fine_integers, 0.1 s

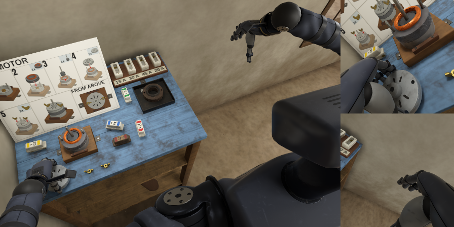R 543 -178 272, 0 0 -100, 100 0 0, 96, tips 15 -12 123, 21 106 124, 4 106 125, -13 107 122, -28 104 102. L 364 566 29, 0 0 -100, -99 -14 0, 82, tips 15 1 126, 21 -96 125, 4 -96 125, -13 -92 122, -28 -93 108. Base. Camera 16 292 844, 50 -20 -84, -32 -95 3
54295,-17848,27204,-22212,-22214,17,9600,1494,-1205,12306,2111,10565,12424,395,10633,12532,-1255,10668,12163,-2815,10435,10223,36415,56563,2877,23649,-20636,36,8219,1484,118,12556,2119,-9600,12548,362,-9600,12547,-1294,-9189,12153,-2797,-9278,10757,0,0,0

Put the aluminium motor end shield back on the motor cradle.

54253,-17927,27197,-22213,-22211,3,9600,1492,-1200,12307,2112,10562,12425,393,10631,12533,-1256,10666,12164,-2816,10434,10224,36584,56419,7358,23652,-20639,29,6730,1530,-2102,12709,2031,-7964,12649,380,-8853,12546,-1286,-9123,12155,-2799,-9284,10754,1,3,1
